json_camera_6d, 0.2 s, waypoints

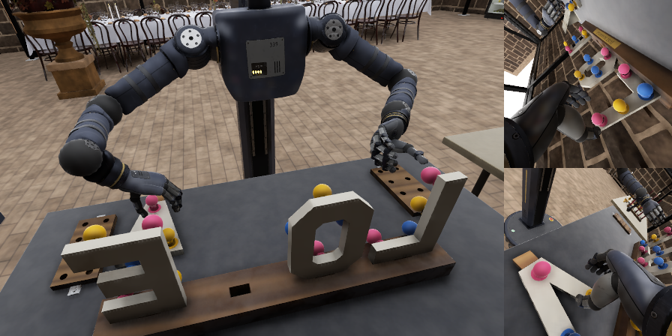R -236 101 694, 6 82 57, 89 -30 34, 57, tips 15 11 124, 21 83 125, 4 83 125, -12 84 122, -27 86 109. L 340 -12 603, 20 55 -81, 98 -18 12, 58, tips 15 -10 124, 21 -83 126, 4 -83 125, -13 -83 122, -27 -86 109. Base. Camera 553, -6 -82 -57
{"right": {"position": [-0.236, 0.101, 0.694], "rotation": [-0.448, -0.486, 0.751, 0.892, -0.303, 0.336], "gripper": 0.057, "thumb": [0.015, 0.011, 0.124], "index": [0.021, 0.083, 0.125], "middle": [0.004, 0.083, 0.125], "ring": [-0.012, 0.084, 0.122], "little": [-0.027, 0.086, 0.109]}, "left": {"position": [0.340, -0.012, 0.603], "rotation": [0.080, 0.812, 0.578, 0.976, -0.183, 0.122], "gripper": 0.058, "thumb": [0.015, -0.010, 0.124], "index": [0.021, -0.083, 0.126], "middle": [0.004, -0.083, 0.125], "ring": [-0.013, -0.083, 0.122], "little": [-0.027, -0.086, 0.109]}, "base": [0.000, 0.000, 0.000]}

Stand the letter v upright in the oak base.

{"right": {"position": [-0.236, 0.111, 0.701], "rotation": [-0.448, -0.486, 0.751, 0.892, -0.302, 0.336], "gripper": 0.057, "thumb": [0.015, 0.011, 0.124], "index": [0.021, 0.082, 0.125], "middle": [0.004, 0.083, 0.125], "ring": [-0.012, 0.084, 0.122], "little": [-0.027, 0.086, 0.109]}, "left": {"position": [0.340, -0.012, 0.603], "rotation": [0.080, 0.812, 0.578, 0.976, -0.183, 0.122], "gripper": 0.058, "thumb": [0.015, -0.010, 0.124], "index": [0.021, -0.083, 0.126], "middle": [0.004, -0.082, 0.125], "ring": [-0.013, -0.083, 0.122], "little": [-0.027, -0.086, 0.109]}, "base": [0.000, 0.000, 0.000]}
